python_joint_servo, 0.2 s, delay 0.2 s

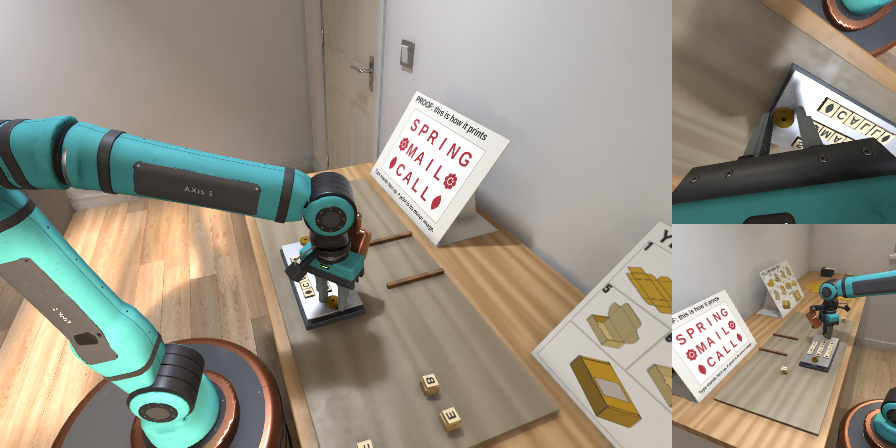R joints 1 -19 126 0 73 -56, 449 -7 878, 0 0 -100, -82 57 0, 33. Camera 424 -503 1419, 6 81 -58, 100 -9 -2
arm.servo_j([0.018, -0.331, 2.195, -0.001, 1.278, -0.976])
arm.gripper.move(0.033)

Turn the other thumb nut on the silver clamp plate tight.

arm.servo_j([0.016, -0.332, 2.196, -0.002, 1.277, -2.050])
